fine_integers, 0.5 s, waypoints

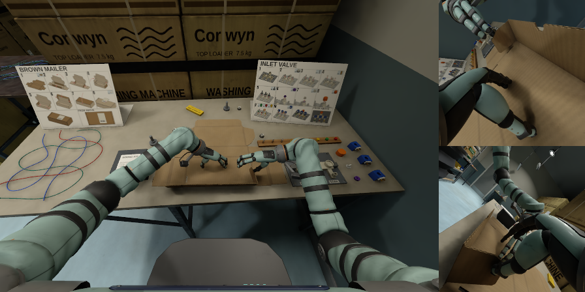R 405 -106 961, 1 52 -85, 2 85 52, 61, tips 13 2 104, 18 75 105, 4 76 106. L 454 25 893, 1 -3 -100, -2 100 -3, 81, tips 13 8 103, 18 -89 104, 3 -90 106. Base. Head 0 49. Camera 84 0 1481, 63 0 -77, 0 -100 0
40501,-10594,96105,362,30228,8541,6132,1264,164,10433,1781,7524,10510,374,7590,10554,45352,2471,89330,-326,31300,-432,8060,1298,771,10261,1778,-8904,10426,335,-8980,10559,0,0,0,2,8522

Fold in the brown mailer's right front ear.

37501,-6504,95074,369,30190,8558,5940,1249,417,10423,1777,7543,10509,377,7608,10556,45238,2649,88268,-250,31395,8,6955,1122,510,10352,1778,-8904,10426,513,-8302,10798,2,0,1,2,8524
